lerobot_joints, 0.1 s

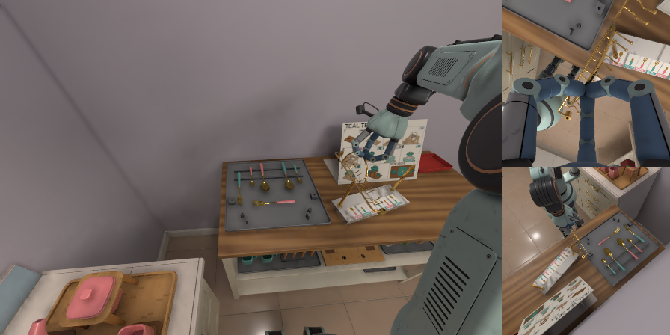R joints 26 17 77 12 86 67, 453 -169 319, -4 19 -98, -8 -98 -18, 1, tips 0 -10 132, 6 5 133, -6 5 132. Torso joints 279. Base. Head -3 44. Camera 55 205 673, 72 -4 -69, -6 -100 0
{"j1.pos": 26.0, "j2.pos": 16.9, "j3.pos": 76.7, "j4.pos": 12.1, "j5.pos": 86.3, "j6.pos": 67.1, "grip.pos": 1, "thumb_x.pos": 0.0, "thumb_y.pos": -10.3, "thumb_z.pos": 132.2, "index_x.pos": 5.7, "index_y.pos": 4.7, "index_z.pos": 132.8, "middle_x.pos": -5.8, "middle_y.pos": 5.0, "middle_z.pos": 132.5, "t1.pos": 278.7, "forward.pos": 0.0, "left.pos": 0.0, "turn_left.pos": 0.0, "pan.pos": -3.3, "tilt.pos": 43.7}

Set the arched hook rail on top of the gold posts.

{"j1.pos": 28.9, "j2.pos": 18.9, "j3.pos": 72.5, "j4.pos": 12.1, "j5.pos": 86.4, "j6.pos": 78.1, "grip.pos": 0, "thumb_x.pos": 0.0, "thumb_y.pos": -1.6, "thumb_z.pos": 126.3, "index_x.pos": -5.6, "index_y.pos": -3.4, "index_z.pos": 122.9, "middle_x.pos": 5.0, "middle_y.pos": -2.9, "middle_z.pos": 122.7, "t1.pos": 278.7, "forward.pos": 0.0, "left.pos": 0.0, "turn_left.pos": 0.0, "pan.pos": -3.3, "tilt.pos": 43.7}
